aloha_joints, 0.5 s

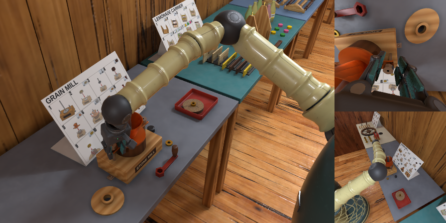R joints 118 20 65 94 -82 -80 -73, 803 -8 147, 24 -19 -95, 62 78 0, 35. Torso joints 557. Base. Camera 398 615 903, 25 -73 -63, -95 -33 0
[2.061, 0.356, 1.132, 1.647, -1.430, -1.393, -1.273, 0.31, 0.557, 0.000, 0.000, 0.000]

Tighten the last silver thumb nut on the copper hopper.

[2.061, 0.358, 1.132, 1.649, -1.430, -1.389, -1.280, 0.02, 0.557, 0.000, 0.000, 0.000]
